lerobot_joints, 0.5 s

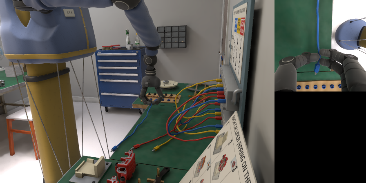R joints 88 8 -121 107 -60 -11 4, 571 84 44, -1 1 -100, -100 -4 0, 0, tips 0 -13 158, 15 7 160, -15 9 160. Torso joints 850. Base. Camera 1048 -1067 499, -42 86 -29, 90 43 -5
{"j1.pos": 87.9, "j2.pos": 8.0, "j3.pos": -121.0, "j4.pos": 107.0, "j5.pos": -60.2, "j6.pos": -10.7, "j7.pos": 4.2, "grip.pos": 0, "thumb_x.pos": 0.0, "thumb_y.pos": -13.4, "thumb_z.pos": 158.4, "index_x.pos": 15.2, "index_y.pos": 6.8, "index_z.pos": 160.0, "middle_x.pos": -15.2, "middle_y.pos": 8.6, "middle_z.pos": 159.9, "t1.pos": 850.5, "forward.pos": 0.0, "left.pos": 0.0, "turn_left.pos": 0.0}

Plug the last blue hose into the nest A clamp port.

{"j1.pos": 87.9, "j2.pos": 8.0, "j3.pos": -117.5, "j4.pos": 103.4, "j5.pos": -64.4, "j6.pos": -8.7, "j7.pos": 25.8, "grip.pos": 0, "thumb_x.pos": 0.0, "thumb_y.pos": -8.4, "thumb_z.pos": 155.4, "index_x.pos": 15.2, "index_y.pos": 2.5, "index_z.pos": 157.2, "middle_x.pos": -15.2, "middle_y.pos": 4.6, "middle_z.pos": 157.6, "t1.pos": 850.2, "forward.pos": 0.0, "left.pos": 0.0, "turn_left.pos": 0.0}
